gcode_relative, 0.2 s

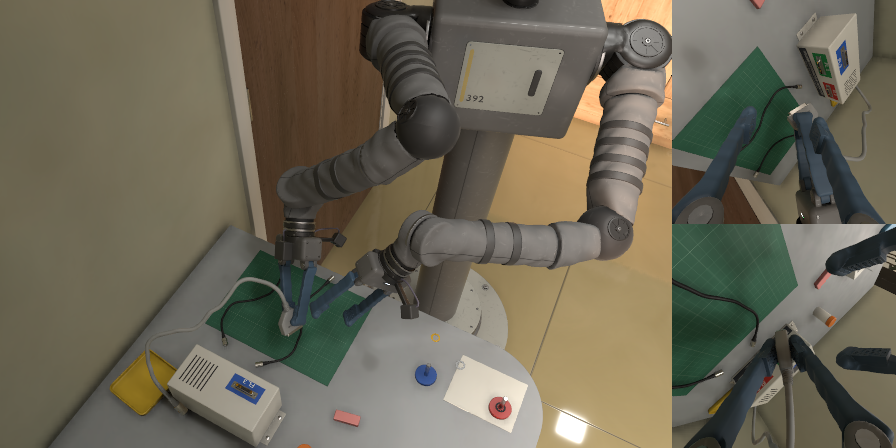R 525 -359 100, 76 5 -65, 44 70 57, 13. L 520 -279 133, 25 -61 -76, 27 -71 65, 72. Camera 1095 -202 1154, -61 -8 -79, -14 99 1

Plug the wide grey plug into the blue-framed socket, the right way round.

T1 G91 G1 X17.6 Y-11.7 Z6.3 A2.4 B4.2 C-5.2 S0.0
T2 G91 G1 X-2.4 Y17.0 Z-7.9 A-0.1 B-0.2 C0.5 S71.6
